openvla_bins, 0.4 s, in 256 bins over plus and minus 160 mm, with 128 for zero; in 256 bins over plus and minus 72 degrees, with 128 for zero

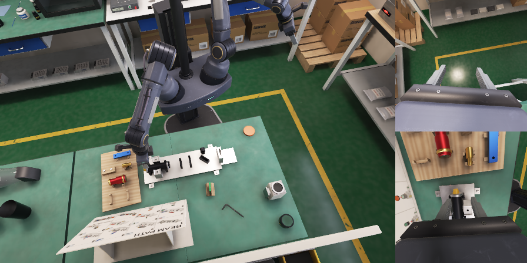R -241 136 1028, -5 52 85, -19 -84 50, 47. L 502 -497 1163, 59 37 71, -6 91 -42, 74. Base. Camera 1049, -6 -49 -87

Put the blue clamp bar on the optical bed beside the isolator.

81 92 140 122 104 139 93 128 128 128 128 128 128 172 128 128 128
